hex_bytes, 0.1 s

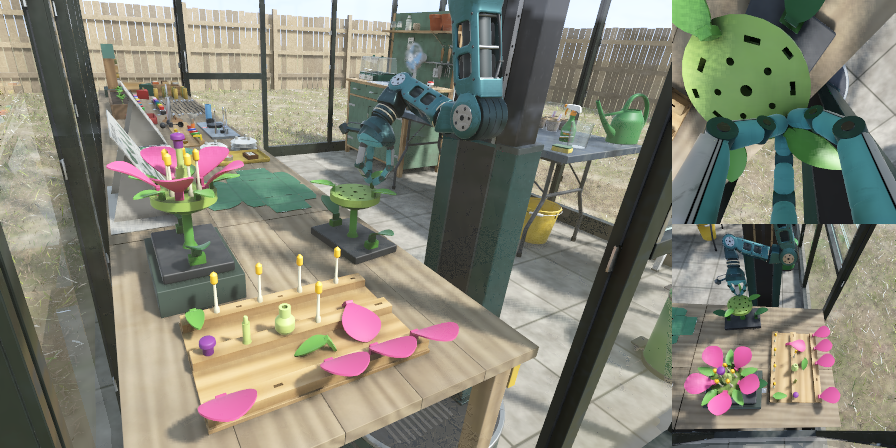R 105 334 1033, -6 100 -6, 80 8 59, 4, tips 0 -5 148, 11 7 151, -11 7 151. Base. Camera 509, 2 41 91, 100 -4 0

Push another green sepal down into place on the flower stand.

80480482C800800800FFF8008267E77CD7DA7CE8337DA7CD800800800
